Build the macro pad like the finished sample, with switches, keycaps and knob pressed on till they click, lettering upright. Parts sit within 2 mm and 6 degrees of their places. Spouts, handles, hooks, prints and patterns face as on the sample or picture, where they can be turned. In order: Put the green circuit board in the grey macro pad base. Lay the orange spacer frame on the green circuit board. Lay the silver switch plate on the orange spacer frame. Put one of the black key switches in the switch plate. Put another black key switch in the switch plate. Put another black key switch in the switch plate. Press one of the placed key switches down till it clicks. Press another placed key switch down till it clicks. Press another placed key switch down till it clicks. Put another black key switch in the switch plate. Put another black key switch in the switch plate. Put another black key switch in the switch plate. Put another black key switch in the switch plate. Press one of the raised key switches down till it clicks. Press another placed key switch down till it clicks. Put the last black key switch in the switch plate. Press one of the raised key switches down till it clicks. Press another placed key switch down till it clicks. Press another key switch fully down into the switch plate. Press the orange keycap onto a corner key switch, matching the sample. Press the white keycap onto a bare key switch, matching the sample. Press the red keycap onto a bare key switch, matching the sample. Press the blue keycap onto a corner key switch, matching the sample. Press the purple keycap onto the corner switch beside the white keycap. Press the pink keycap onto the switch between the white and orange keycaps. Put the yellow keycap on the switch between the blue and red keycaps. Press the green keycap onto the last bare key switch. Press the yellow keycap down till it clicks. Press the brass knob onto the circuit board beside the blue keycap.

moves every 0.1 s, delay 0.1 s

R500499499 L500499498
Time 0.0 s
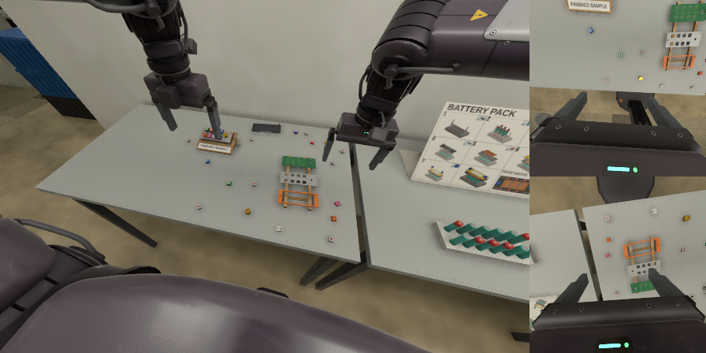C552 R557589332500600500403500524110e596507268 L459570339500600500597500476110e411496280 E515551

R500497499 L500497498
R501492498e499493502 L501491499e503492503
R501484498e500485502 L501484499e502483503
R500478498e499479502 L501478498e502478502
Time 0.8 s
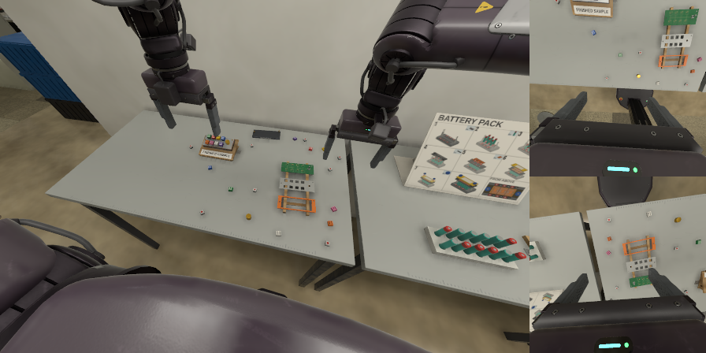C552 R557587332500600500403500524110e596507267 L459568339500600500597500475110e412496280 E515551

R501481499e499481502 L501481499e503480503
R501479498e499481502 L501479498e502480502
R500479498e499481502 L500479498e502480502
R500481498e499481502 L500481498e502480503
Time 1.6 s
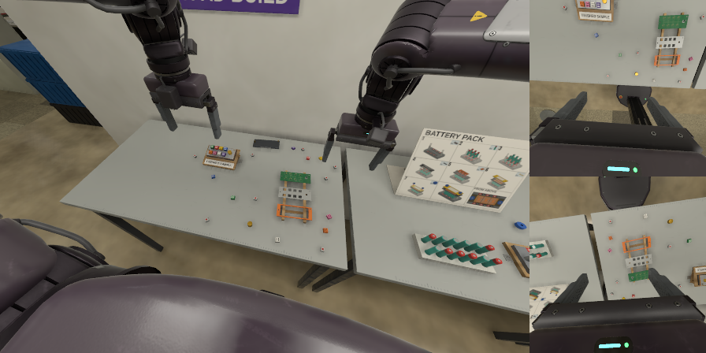C552 R558589332500600500403500524110e596507268 L459570339500600500597500476110e411496280 E515551

hold
hold
hold
B501505500
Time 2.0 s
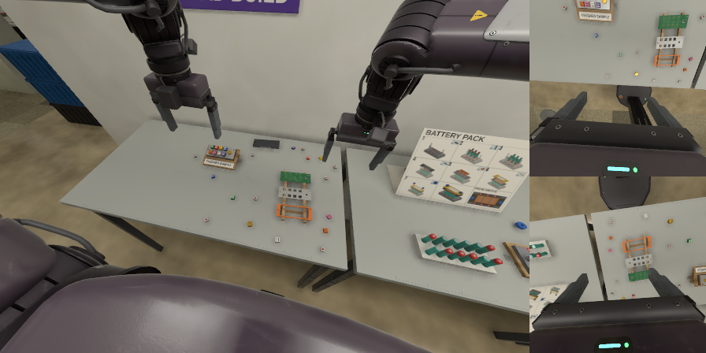C552 R557589331500600500403500524110e596507268 L459570339500600500597500476110e411496280 E515551

B504515501
B509528502
B512539502
B513546502
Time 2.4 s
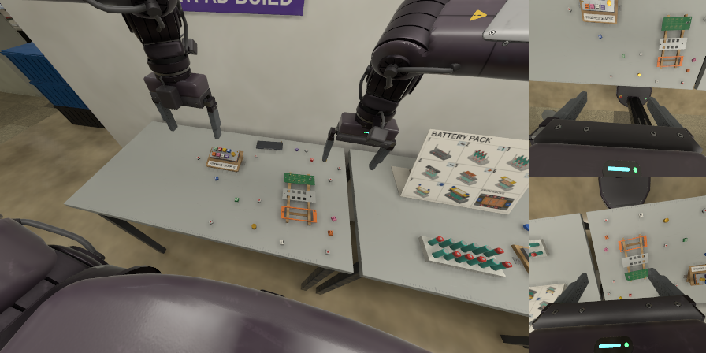C552 R557589332499600500403499524110e595507268 L459569340499600500597501475110e411496281 E515551

B514548503
B513546503
B511538502
B508527501
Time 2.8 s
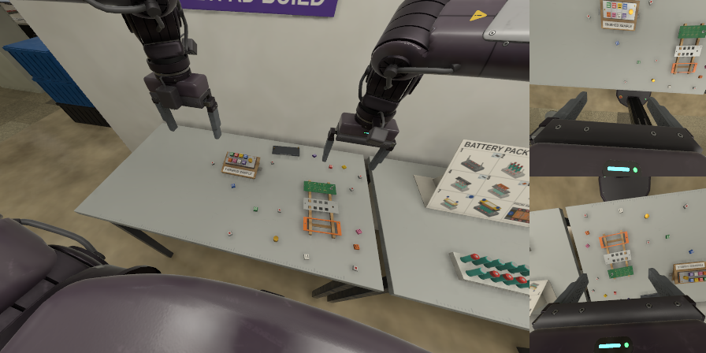C552 R558589331501600499403501524110e600507265 L460571339501600499597499476110e415496278 E515551

B504514501
B503505500
B506505500
B513511501
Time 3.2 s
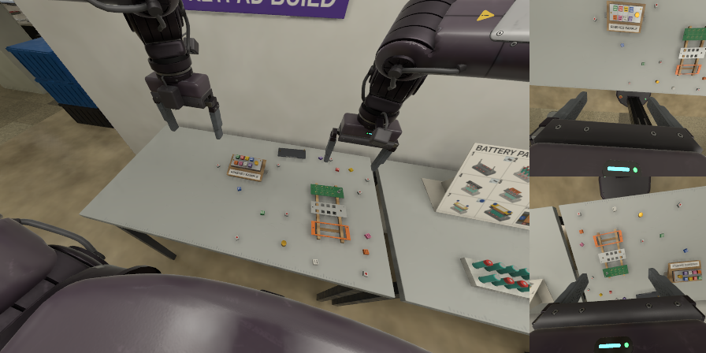C552 R559588331500600500403500524110e598507267 L460570339500600500597500475110e412496280 E515551

B521519501
B529525502
B534531502
B538535502
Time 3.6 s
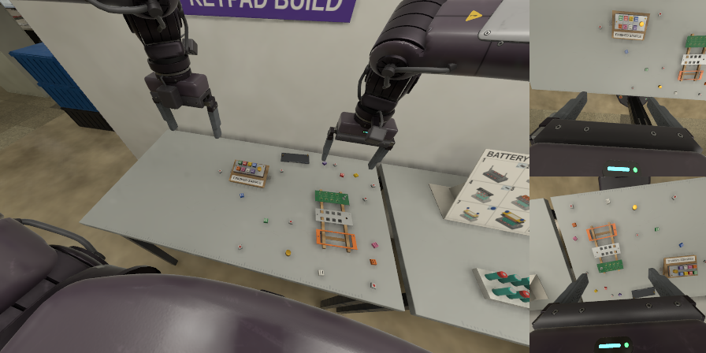C552 R557589333500600500403500524110e596507267 L459570340500600500597500475110e412496280 E515551

B542538502
B544539502
B545540503
B546540503
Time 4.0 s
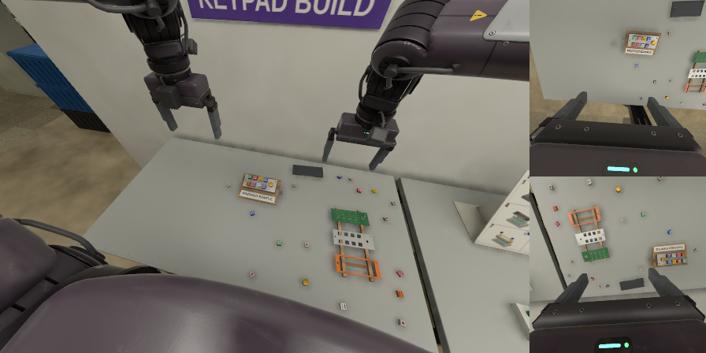C552 R557589332500600500403500524110e598507265 L459570339500600500597500476110e413496277 E515551

B545540503
B542538502
B539535502
B535531502
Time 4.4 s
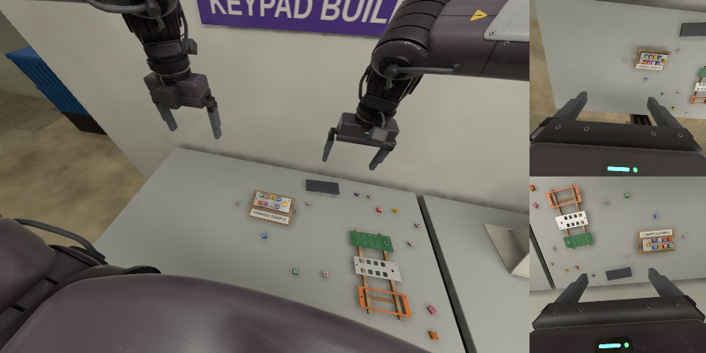C552 R558589331500600499403500524110e598507264 L459570339500600499597500476110e413496276 E515551

B530527502
B524521501
B517515501
B510508501
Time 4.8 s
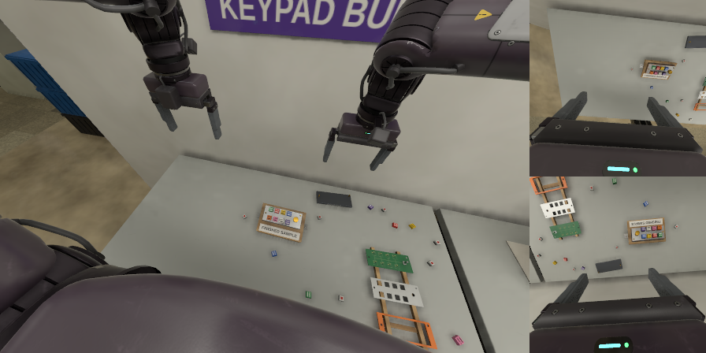C552 R558589331500600500403500524110e598507265 L460570338500600499597500476110e412496277 E515551

hold
hold
hold
hold
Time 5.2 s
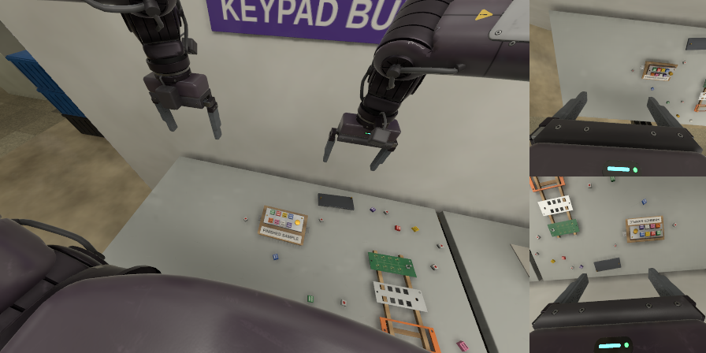C552 R558588331500600500403500524110e597507267 L460570338500600500597500475110e411496280 E515551

hold
hold
hold
hold
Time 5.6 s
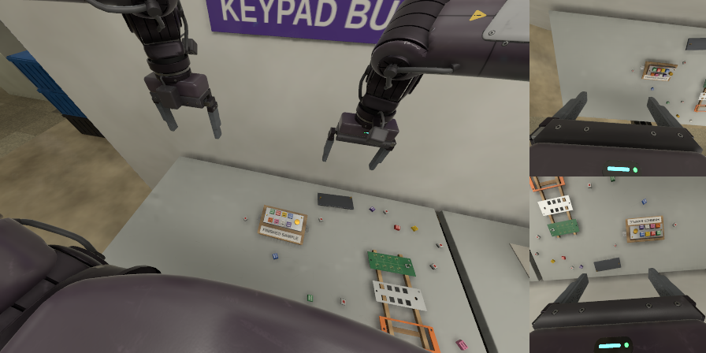C552 R557589332500600500403500524110e596507267 L459570339500600499597500476110e411496280 E515551

hold
hold
E496500
E479500
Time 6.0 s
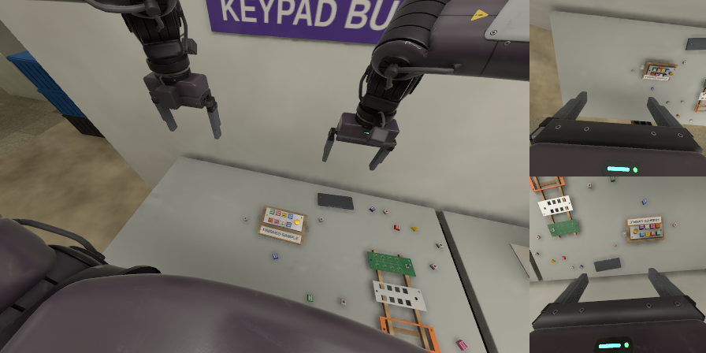C552 R557589332500600500403500524110e596507268 L459570339500600500597500476110e411496280 E515551

E456500
E442500
E449500
hold
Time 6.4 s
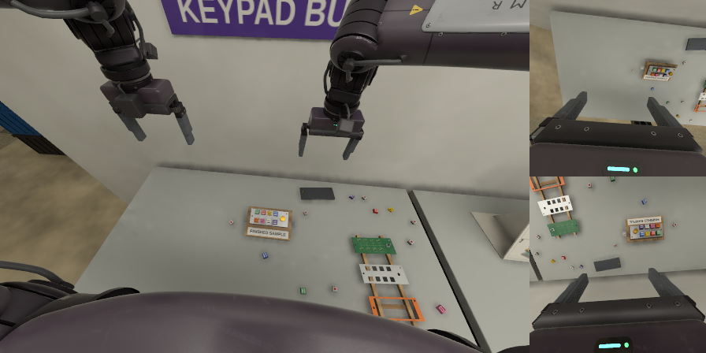C552 R539589340500600500400500506110e588507284 L441570330500600500600500493110e404496263 E504551

hold
hold
hold
hold
hold
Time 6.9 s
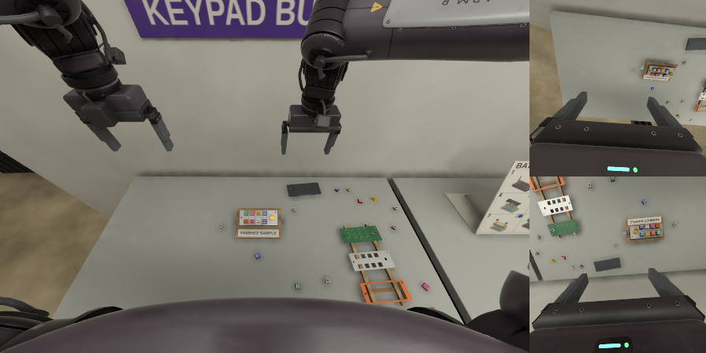C552 R530589342500600500400500499110e584507290 L433570325500600500600500501110e402496255 E500551

hold
R505504496500496500500
R510510494500492500464
R517518492500487500500
R522524489500484500500
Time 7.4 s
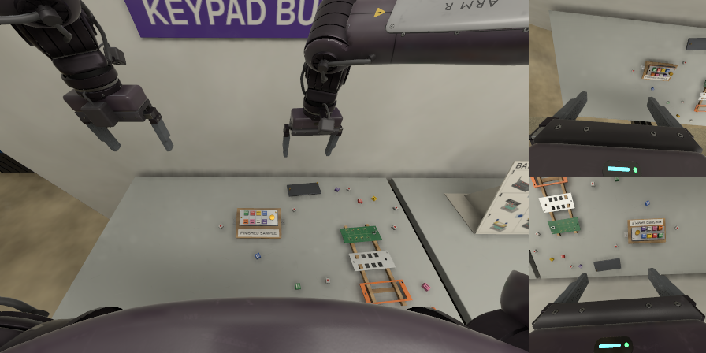C552 R532591341500600500400500493110e586507290 L434570325500600500600500501110e402496255 E500551

R525528488500483500500
R527530487500482500500e520510495
R527531487500482500500e520510494
R527531487501483500500e522516495
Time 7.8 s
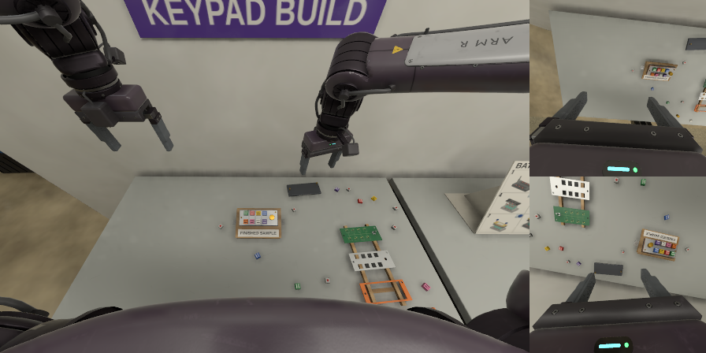C552 R543603337500600500406500467076e595512287 L433570325500600500600500501110e402496255 E500551

R527531487501483500500e524522496
R527531486500482500500e524526496
R527531487500482500500e523525494
R527531487500482500500e522526493
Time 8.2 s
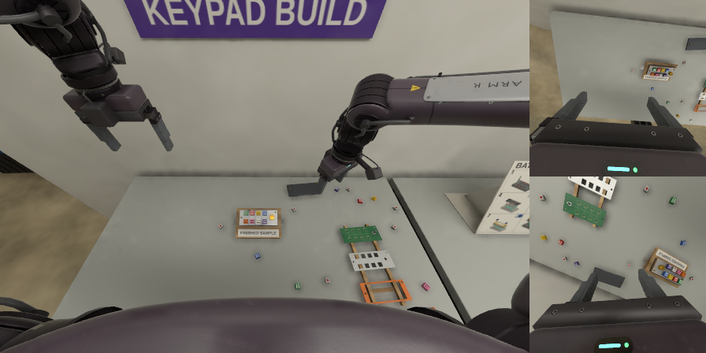C552 R554617331500600500418500443074e606520285 L433570325500600500600500501110e402496255 E500551

R526531487500483500500e522528491
R526531486500483500500e521530489
R526531487500482500500e518525488
R526531487500482500500e516524487
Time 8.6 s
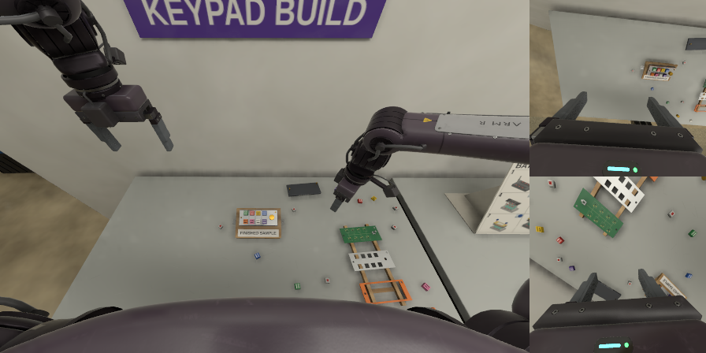C552 R566632326500600500436500423074e617533280 L433570325500600500600500501110e402496255 E500551

R526531487501482500500e515526485
R526531487501482500500e515528482
R527531487500482500500e513527482
R526530487500482499500e510522485
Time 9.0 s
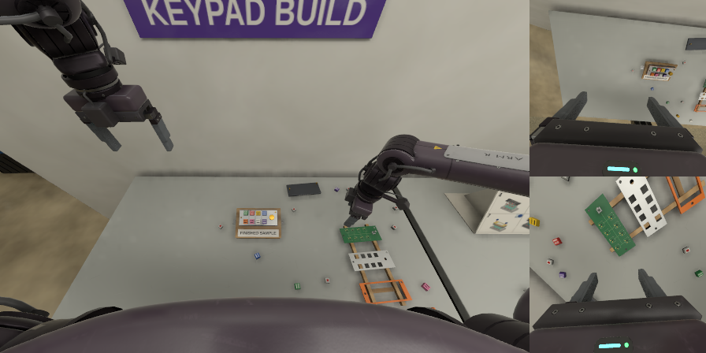C552 R578646321499600500460500408074e624544272 L433570325500600500600500501110e402496255 E500551

R524529488501483499500
R522527489501483500500
R518523491500482500500e504512491 Le502501503
R513519493500482500500
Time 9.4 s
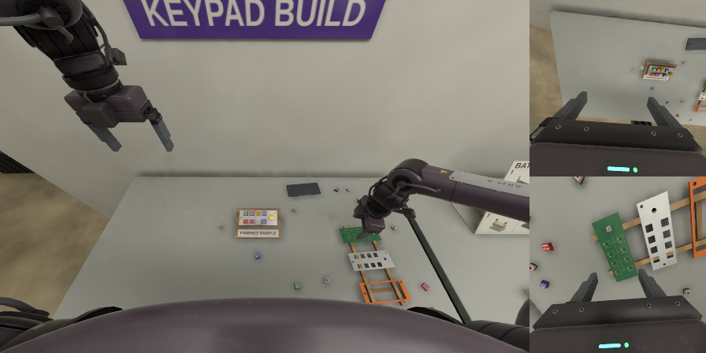C552 R589660316500600500486500401074e628552265 L433570325500600500600500501110e401496256 E500551

R507515495500486500500
R503510498501490500500
R501505499
R500501498500499500500
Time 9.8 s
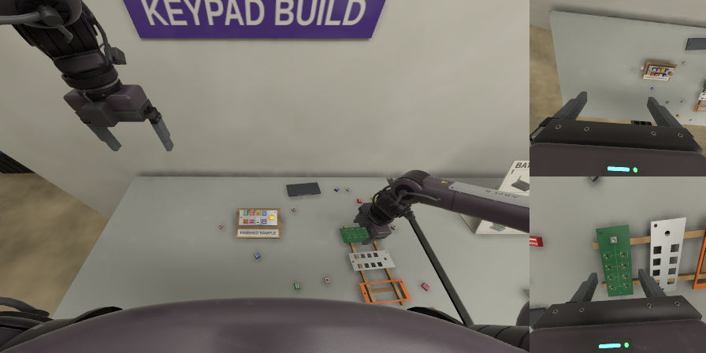C552 R593667314500600500508500400074e628555264 L433570325500600500600500501110e401496256 E500551

hold
hold
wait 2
R499498500
R498498499
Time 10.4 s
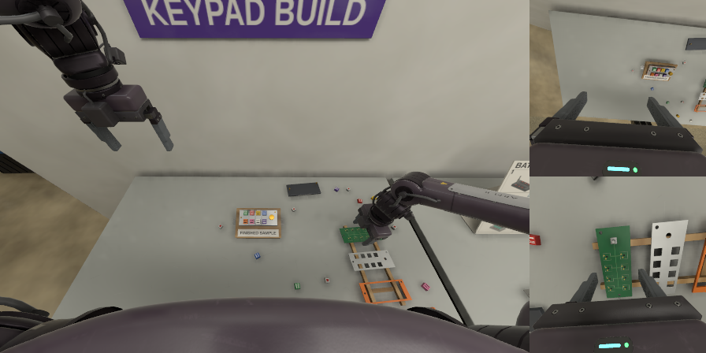C552 R593667314499600500509500400074e629555264 L433570325500600500600500501110e401496256 E500551

hold
hold
hold
R499503499
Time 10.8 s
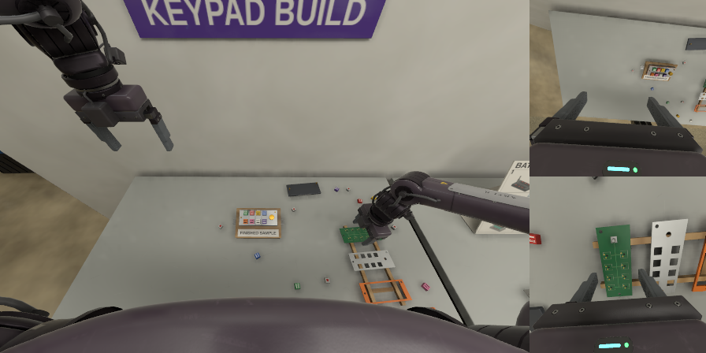C552 R593667314499600500509500400074e629555264 L433570325500600500600500501110e401496256 E500551

R498507500
R499509500
R500509499 L499500499
R499506499
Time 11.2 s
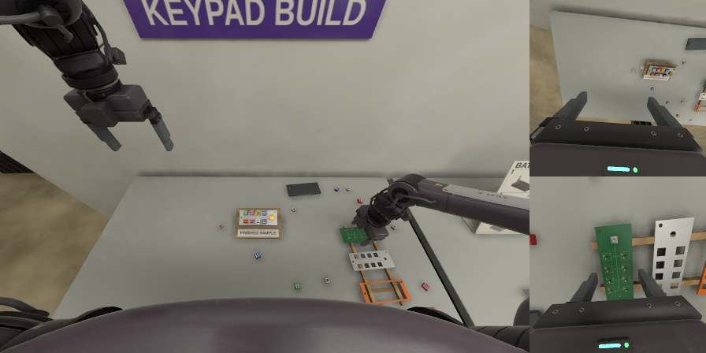C552 R593670314500600500509500400074e628556265 L433570325500600500600500501110e401496256 E500551

R499503499e499506501
hold
R500500498
hold
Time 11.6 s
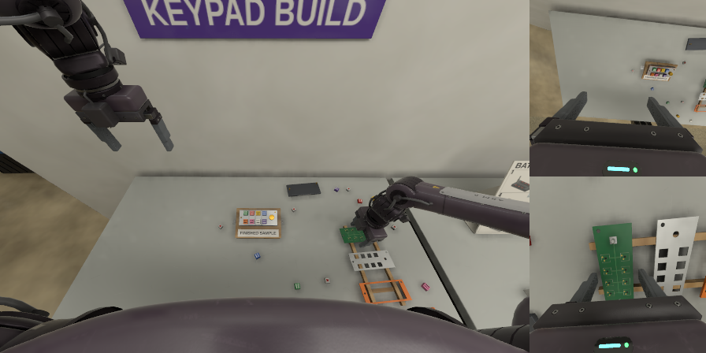C552 R593672314499600500509500400074e628558266 L433570325500600500600500501110e401496256 E500551

hold
R499499500500500500479
hold
hold
hold
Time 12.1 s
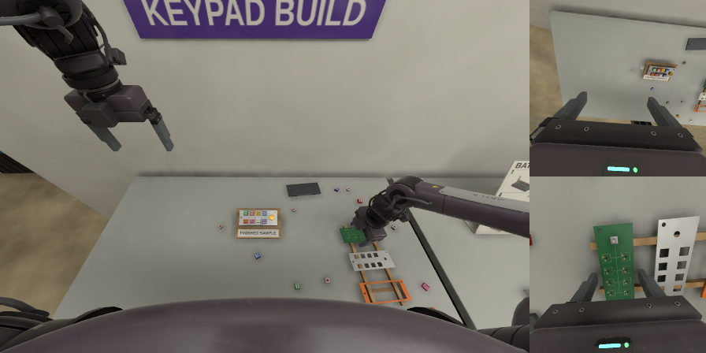C552 R593672315499600500509500400074e628558266 L433570325500600500600500501110e401496256 E500551

hold
hold
R499495499
R498486501500499500495
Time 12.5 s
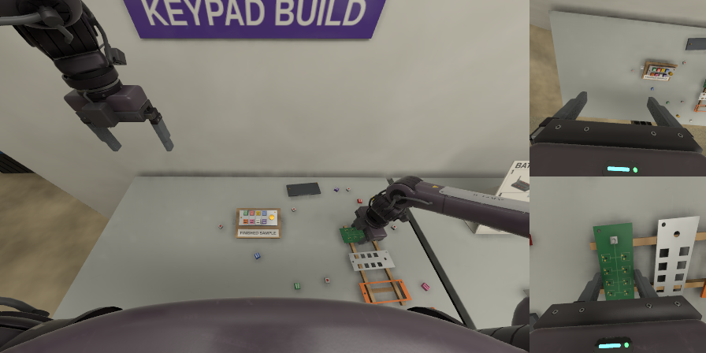C552 R593672314499600500509500400057e628558266 L433570325500600500600500501110e401496256 E500551

R491481508
R480482517
R470486526500500499500
R466492531
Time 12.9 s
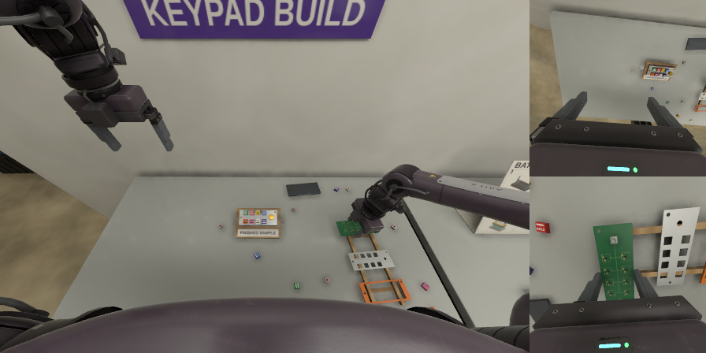C552 R586665321499600500510500401057e626556269 L433570325500600500600500501110e401496256 E500551

R464497533
R464499532e471503538
R465498532e468501537
R466498532501499500500
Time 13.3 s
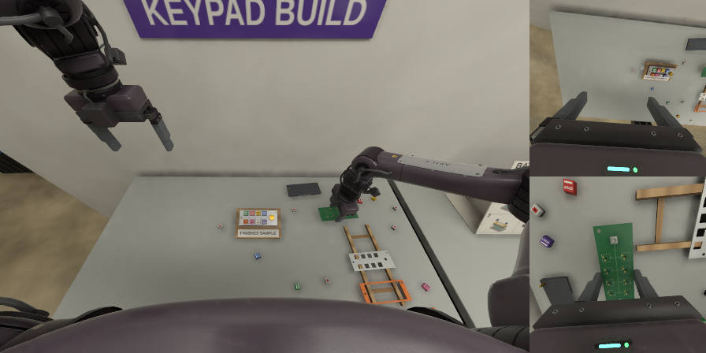C552 R571664335500600500510500400057e616557284 L433570325500600500600500501110e402496255 E500551

R465498532
R464498532
R465499531
R466498531
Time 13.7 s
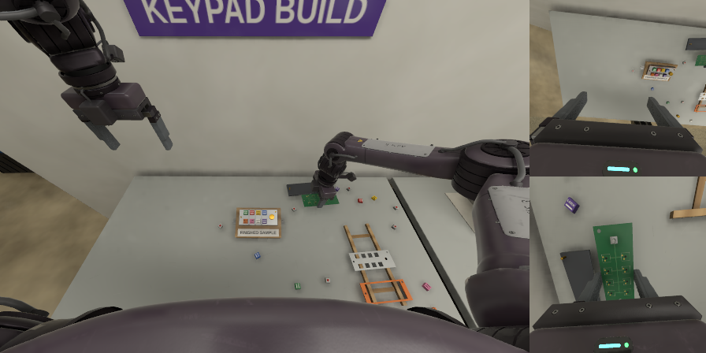C552 R555662349500600500511500401057e600558298 L433569325500600500600500501110e402496255 E500551

R470498528
R476499523
R482499517
R487499511
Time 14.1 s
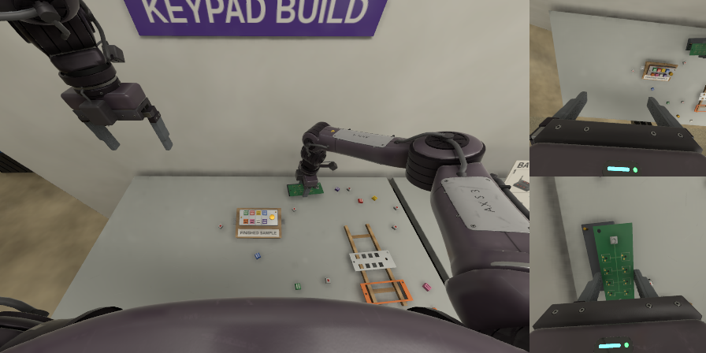C552 R543662361500600500511500401057e584560306 L433569324500600500600500501110e402496255 E500551

R493499505501499500500
R498499501
hold
hold
hold
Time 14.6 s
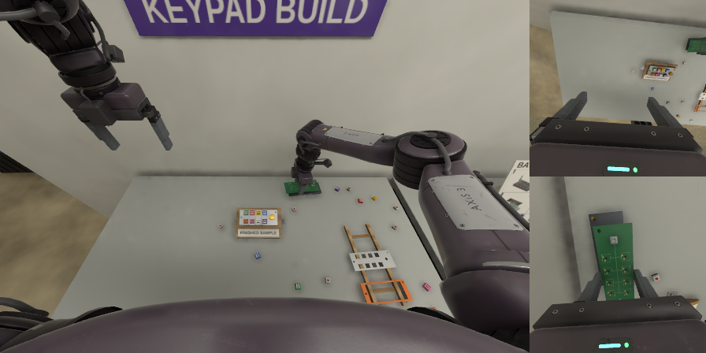C552 R540662364500600501512501401057e578561307 L433569324500600500600500501110e402496255 E500551

hold
R501500499
R503500499
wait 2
R501499498
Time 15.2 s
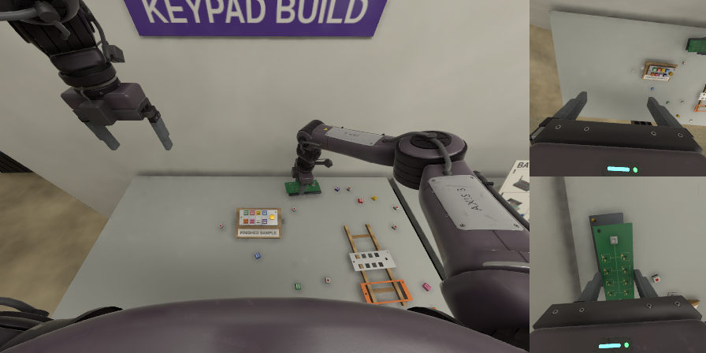C552 R540662364500600501512501401057e578561307 L433569324500600500600500501110e402496255 E500551

hold
R501499499
R505500502
R509502505500500501500
R510505507
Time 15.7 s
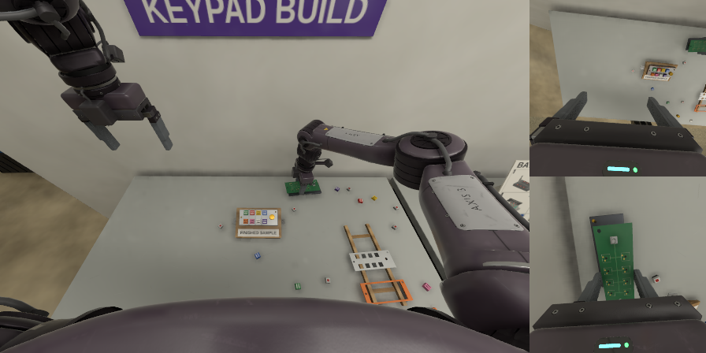C552 R541663364500600501512501401057e578561307 L433569324500600500600500501110e402496255 E500551

R510508506
R506508503
R502507499
R500505498
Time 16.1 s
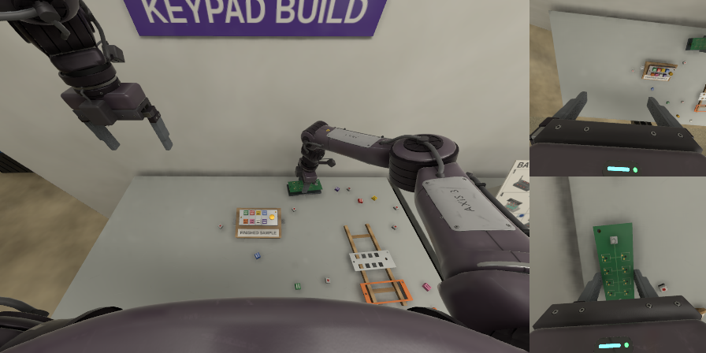C552 R544666367499600501512501401057e577564307 L433569324500600500600500501110e402496255 E500551

R500504498
R501504499
R501505499
R501507498
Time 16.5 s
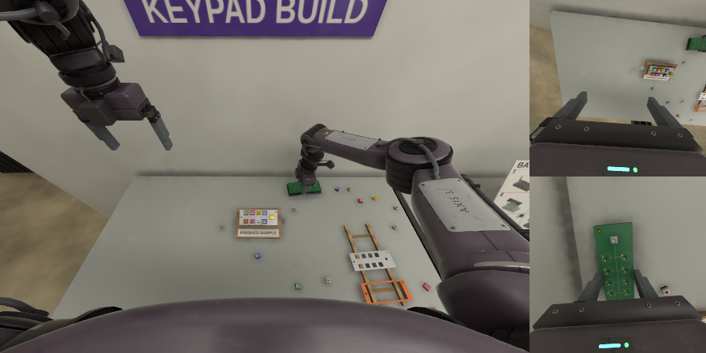C552 R545668368499600501512501401057e576565307 L433569324500600500600500501110e402496255 E500551

R501506498
R501503498
hold
hold
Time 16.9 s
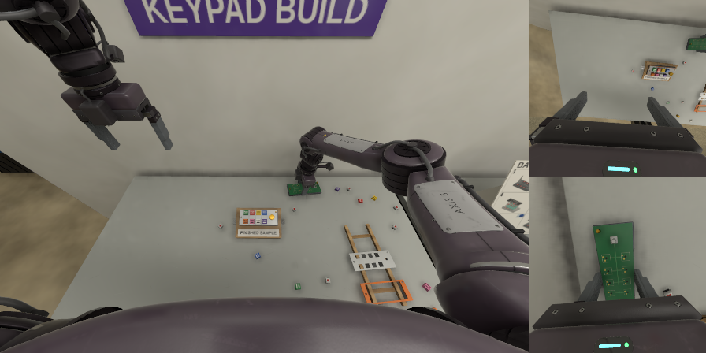C552 R545671367499600501512501401057e575567307 L433569324500600500600500501110e402496255 E500551

R501501498500500500510
R501501498500500500509
hold
hold
